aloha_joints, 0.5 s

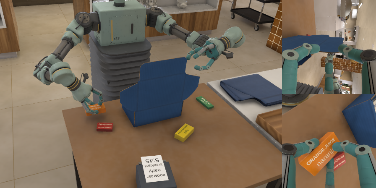R joints 50 45 -25 88 136 -128 50, 521 -272 65, 3 57 -82, 88 37 29, 37, tips 0 -31 146, 14 8 142, -26 18 146. L joints 74 27 -27 61 -102 101 -55, 651 130 304, 17 -95 -26, 49 -15 86, 45, tips 0 31 147, 26 -15 146, -27 -15 147. Torso joints 265. Base. Camera 1517 -486 815, -76 33 -56, 37 93 4
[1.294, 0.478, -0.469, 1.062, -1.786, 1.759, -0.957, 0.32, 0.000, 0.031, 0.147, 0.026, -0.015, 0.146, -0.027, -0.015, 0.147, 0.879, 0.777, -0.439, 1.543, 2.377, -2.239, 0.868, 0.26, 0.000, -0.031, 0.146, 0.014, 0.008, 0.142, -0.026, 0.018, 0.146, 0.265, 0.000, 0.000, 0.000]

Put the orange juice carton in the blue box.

[1.293, 0.479, -0.469, 1.063, -1.786, 1.759, -0.956, 0.32, 0.000, 0.031, 0.147, 0.027, -0.015, 0.146, -0.026, -0.015, 0.146, 1.125, 0.638, -0.607, 1.647, 2.385, -2.209, 1.172, 0.16, 0.000, -0.021, 0.143, 0.014, 0.009, 0.142, -0.017, 0.003, 0.141, 0.265, 0.000, 0.000, 0.000]
